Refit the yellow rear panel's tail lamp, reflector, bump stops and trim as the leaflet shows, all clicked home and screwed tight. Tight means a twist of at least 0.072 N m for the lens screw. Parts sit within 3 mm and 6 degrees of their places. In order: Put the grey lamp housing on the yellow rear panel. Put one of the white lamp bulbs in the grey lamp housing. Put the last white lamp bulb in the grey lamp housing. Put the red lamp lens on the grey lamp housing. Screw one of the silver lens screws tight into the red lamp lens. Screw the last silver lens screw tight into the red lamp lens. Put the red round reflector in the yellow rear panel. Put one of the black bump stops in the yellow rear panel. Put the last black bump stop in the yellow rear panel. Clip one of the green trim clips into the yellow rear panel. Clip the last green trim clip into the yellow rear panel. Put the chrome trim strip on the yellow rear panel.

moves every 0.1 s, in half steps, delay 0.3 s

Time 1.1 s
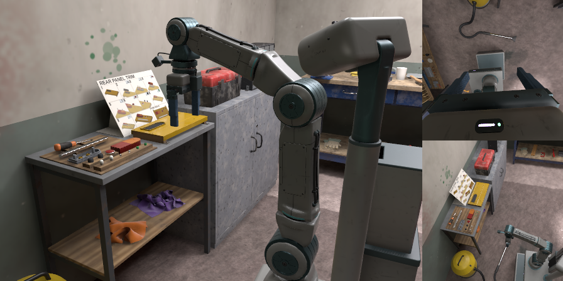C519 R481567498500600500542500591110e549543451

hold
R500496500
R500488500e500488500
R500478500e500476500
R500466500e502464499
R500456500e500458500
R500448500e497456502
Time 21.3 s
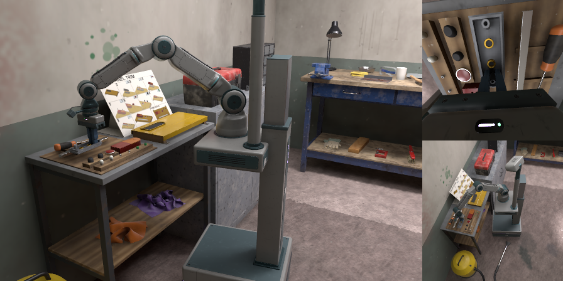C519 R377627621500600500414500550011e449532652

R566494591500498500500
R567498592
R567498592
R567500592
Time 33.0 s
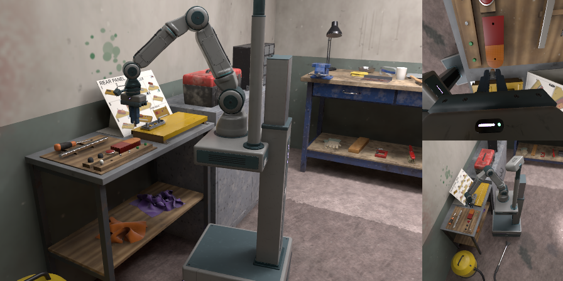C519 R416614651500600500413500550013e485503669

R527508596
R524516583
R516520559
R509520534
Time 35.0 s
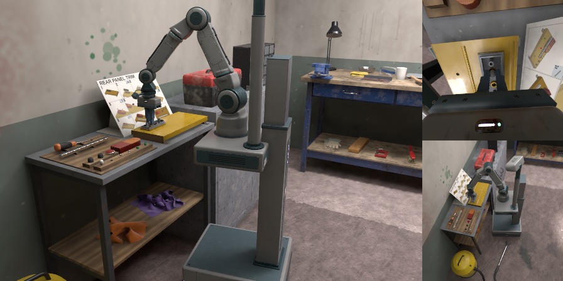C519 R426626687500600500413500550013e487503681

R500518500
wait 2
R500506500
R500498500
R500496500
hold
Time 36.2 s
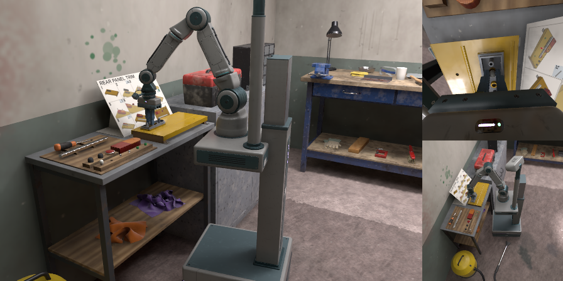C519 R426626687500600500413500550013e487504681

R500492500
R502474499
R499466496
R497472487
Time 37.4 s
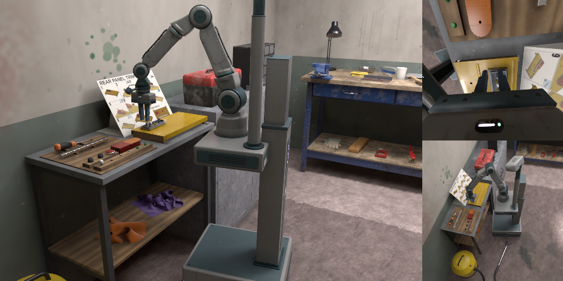C519 R420617668500600500413500550022e487502673

R468500398
R467500396
R467500396
R468500398
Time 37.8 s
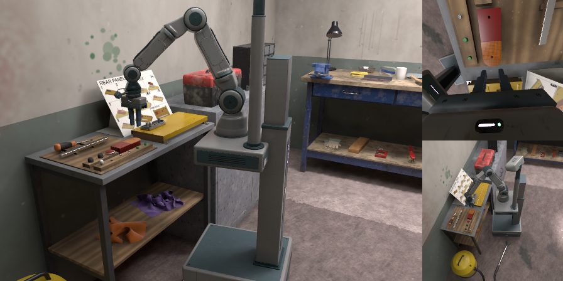C519 R414617649500600500413500550026e481504668

R468500398
R467500399
R467500399
R467500396
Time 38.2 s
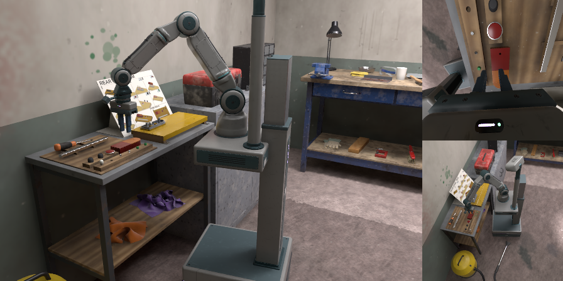C519 R408617626500600500413500550026e473509660

R468502398
R469506402
R473516414
R477530429
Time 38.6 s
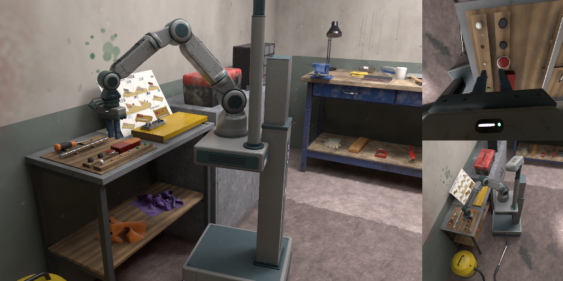C519 R401617604500600500413500550026e464517650

R484536451
R491532472
R494522487498502501500
hold
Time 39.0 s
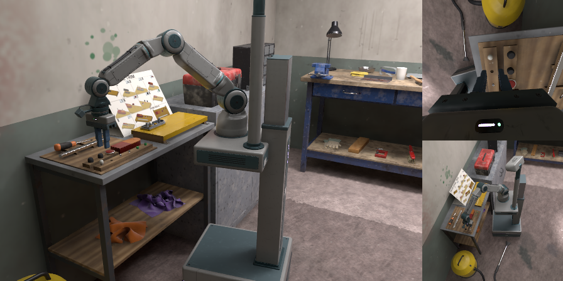C519 R395622584500600500413500550026e456529637

hold
hold
hold
hold
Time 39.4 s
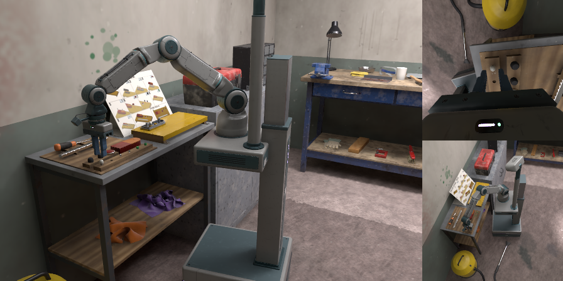C519 R394626581500600500414500551026e455531635

R500508500
R501516502
R501524502
R500526500
R500528500
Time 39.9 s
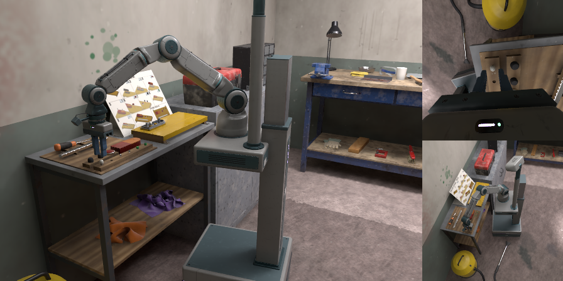C519 R394626582500600500414500550026e455531635

R500526500
R500516500
R500506500
R500502500
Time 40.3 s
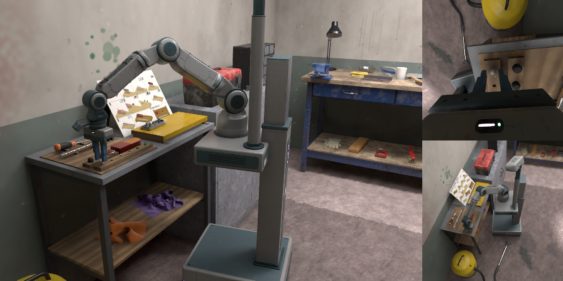C519 R394632582500600500414500550026e453533634

R500500500500500500474
hold
hold
hold
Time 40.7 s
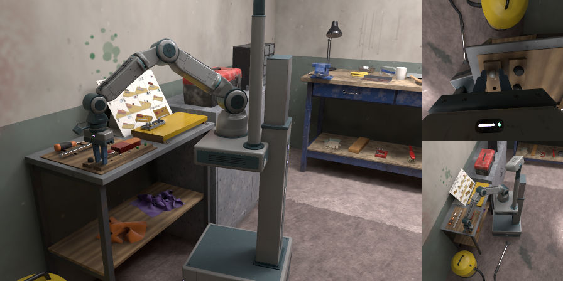C519 R394634582500600500414500550026e453534634

R501498502
R501482502
R501464502
R500460503
R501464507
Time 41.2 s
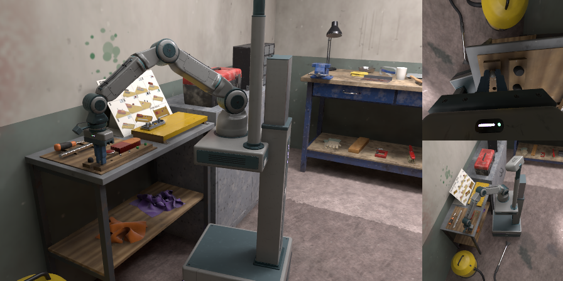C519 R394634582500600500414500550013e453534634

R506454518
R513436533
R520436555
R525454574
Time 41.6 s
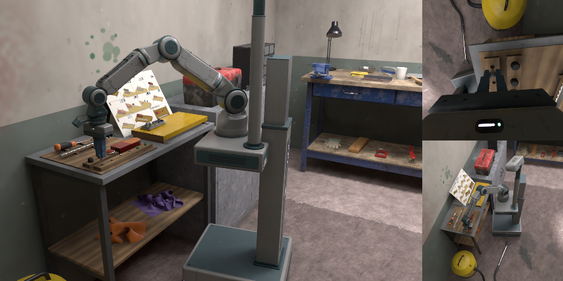C519 R394627582500600500414500550013e455531635

R529474592
R533490601
R536498604
R537500606502498499500
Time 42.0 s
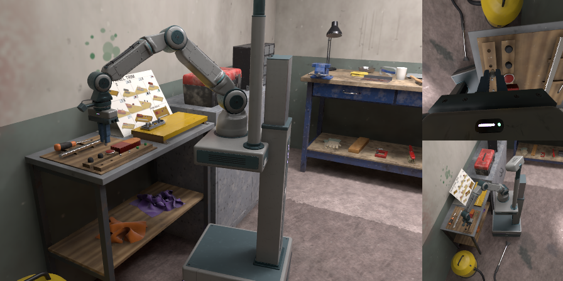C519 R398615593500600500414500550013e462521644

R536500607
R537500606
R536500604
R534500605
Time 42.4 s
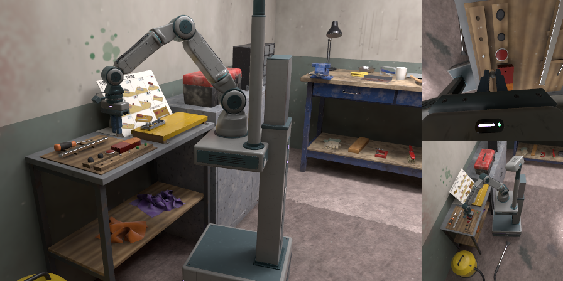C519 R405614615500600500413500550013e471511655

R534500605
R537500606
R537500606
R536500607
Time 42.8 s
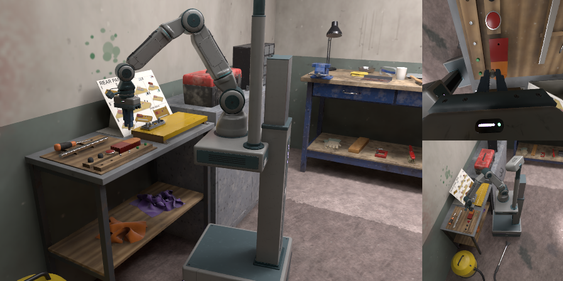C519 R412614638500600500413500550013e480505665

R534500605
R536500604
R536500604
R533500604500500500500
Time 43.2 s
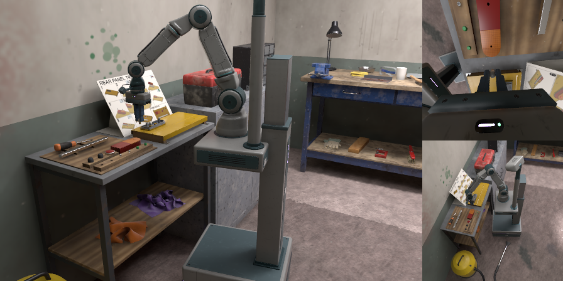C519 R420614663500600500413500550013e491501672

R531508595
R527516580
R519520554
R510520533
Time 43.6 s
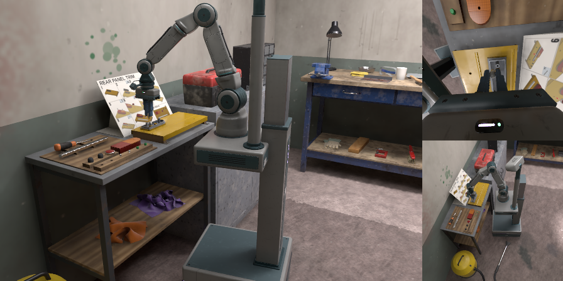C519 R427614685500600500413500550013e496499677

R504512515
hold
hold
hold
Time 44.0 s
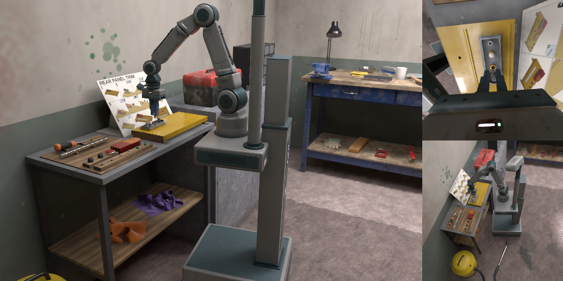C519 R431618696500600500413500550013e495500680

R500512500
R500522500
R500520500
R500512500
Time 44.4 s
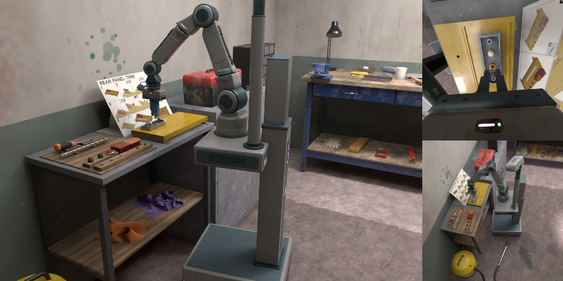C519 R431619696500600500413500550013e494500680

R500514500
R500518500
R500522500
R500520500
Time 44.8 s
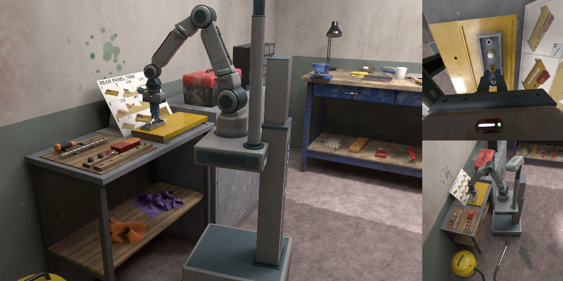C519 R430622696500600500413500550013e492501682

R500518500
R500516500
R500516500
R500518500
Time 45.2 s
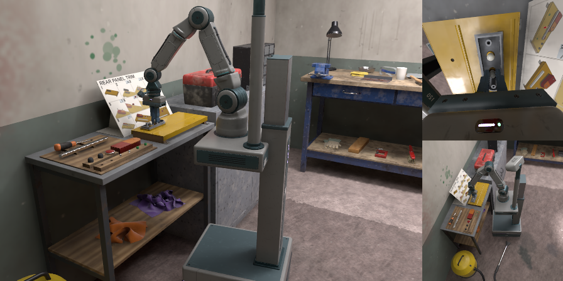C519 R431626696500600500413500549013e489503683

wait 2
R500508500
R500498500
R500496500
hold
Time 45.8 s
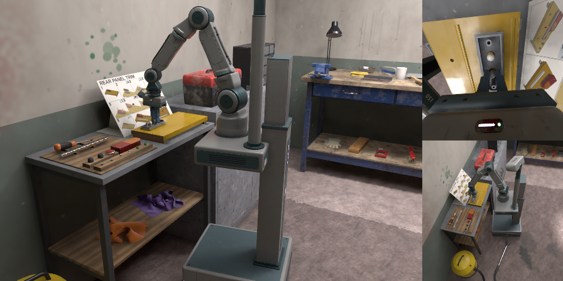C519 R431626696500600501413499550013e489503683

hold
R500496500499500498510
R500496500499500498508
hold
hold
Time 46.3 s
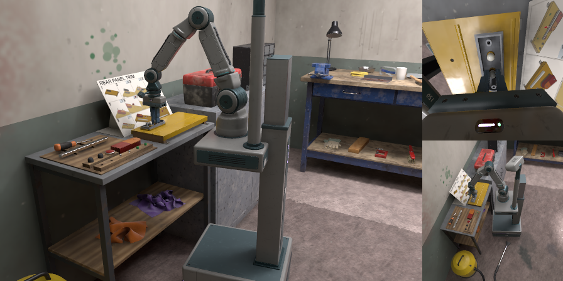C519 R431626696500600500413500550016e489503683

R502490499
R502472499
R499464496
R494472487
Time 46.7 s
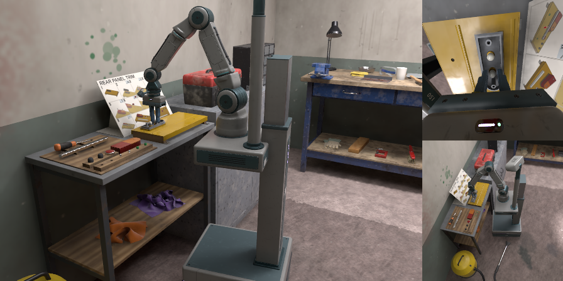C519 R431626696501600500413501550021e490502683

R485482468500500500540
R475484446500500500540
R468486426500500500540
R462492413500502500513
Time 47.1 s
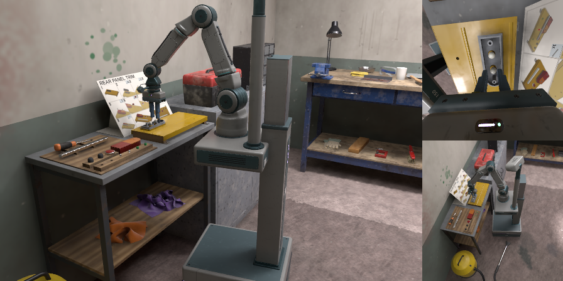C519 R430619694500600500413500550021e493501680

R459498405
R456500402
R456502402
R457502404500502500500
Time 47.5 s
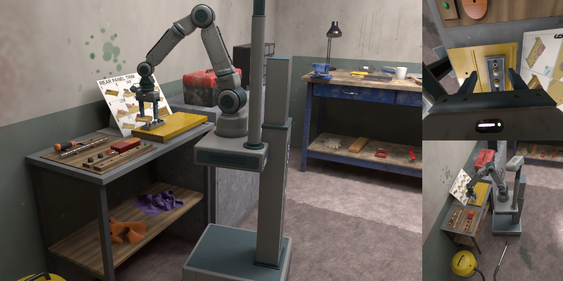C519 R423617678500600500414500550070e489501675

R459502405
R461506408
R467520422
R472536438498502501500
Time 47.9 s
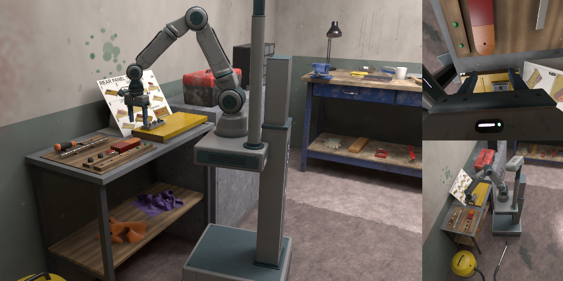C519 R415617659501600500414500551070e483504671

R479542458
R489536476
R496522488
R499510496
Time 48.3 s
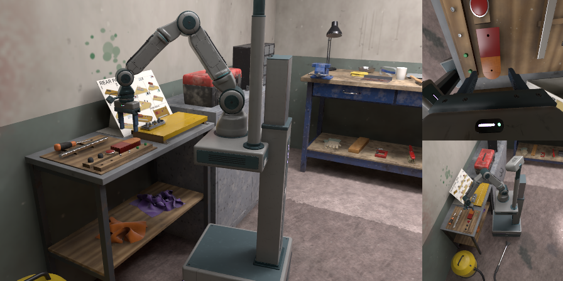C519 R408623641500600500415501552070e472510665

hold
hold
hold
R502510499500500500494
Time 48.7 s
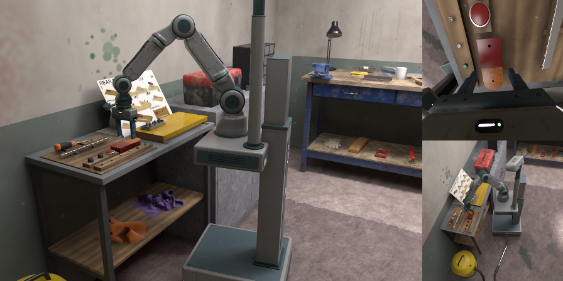C519 R407627639500600500415500552070e470511664

R503522498
R500524497
R500520500
R500522500
R500526500
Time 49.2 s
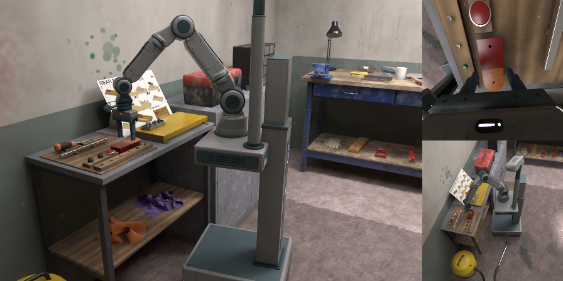C519 R407630638500600500415500552064e468513663

R500524500
R501518502
R501512502
R500506500
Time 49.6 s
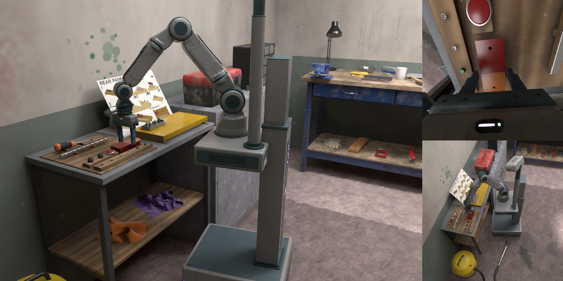C519 R407635638500600500415500552064e465515663

hold
R500500500500500500460
R500500500500500500460
R500500500500500500490
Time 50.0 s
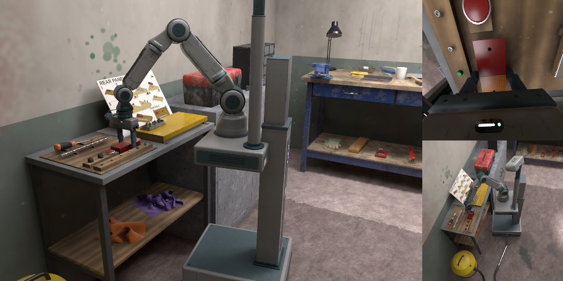C519 R407637638500600500415500552064e464515663

R500500500500500500490
R500496500500500500490
R500480500
R501464502
R502460503
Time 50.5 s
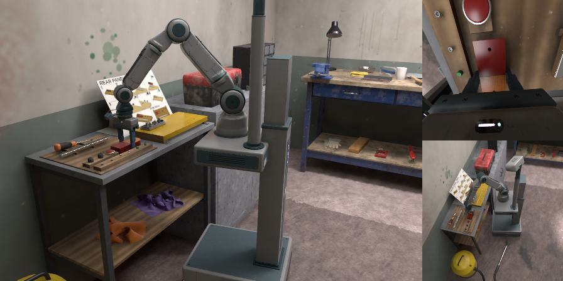C519 R407637638500600500415500552056e464515663

R503464508
R505452516
R512434529
R521432550
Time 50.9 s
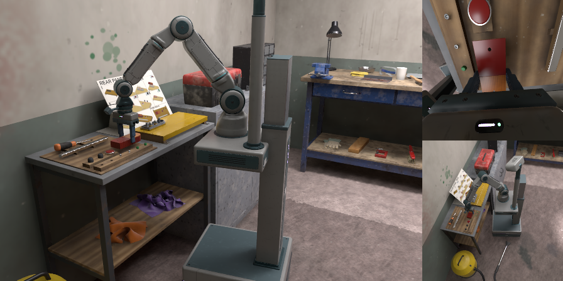C519 R407630639500600500415500552056e469512664

R529444566500498500500
R534466582
R540484593502498499500
R542496599
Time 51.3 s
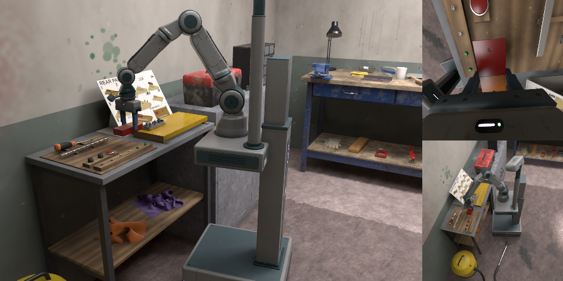C519 R410618647500600500414500552056e477507667

R542498602
R542500602500498500500
R543502601
R539506592
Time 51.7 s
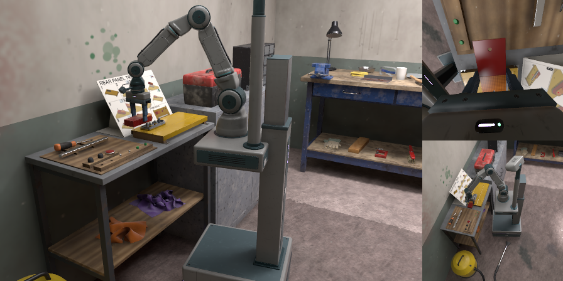C519 R419614669500600500414500551056e489501673

R533512581
R523516558
R514514534500498500500
R507508515
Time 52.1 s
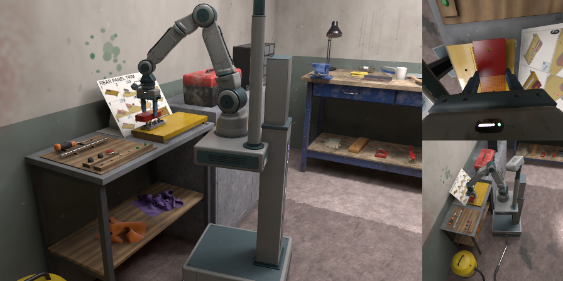C519 R427615687500600500413500550056e494500677

hold
hold
R500500500
hold
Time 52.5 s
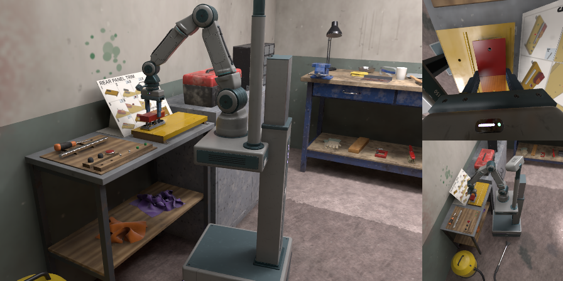C519 R429618694500600500413500549056e494500680

R500502500
R499504498
R499506498
R500508500
R500514500500502500500
R500518500
